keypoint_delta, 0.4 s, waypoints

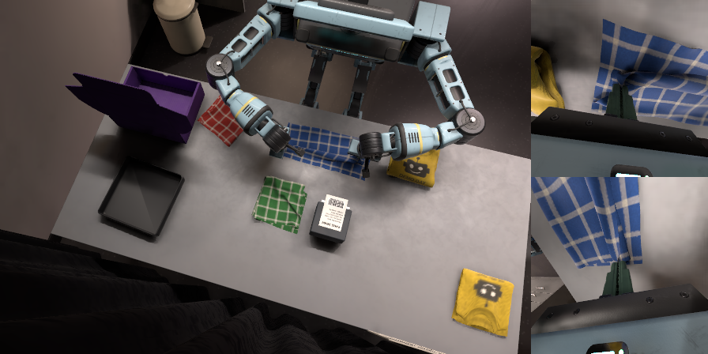R 8 1319 542, 8 95 29, -26 30 -92, 1. L 303 1321 497, 6 98 20, -95 -1 31, 2. Base. Camera 2142, -4 95 30, 100 4 0

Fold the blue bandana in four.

R500501503499501498501499506 L501500505505500498496500501 B500500500
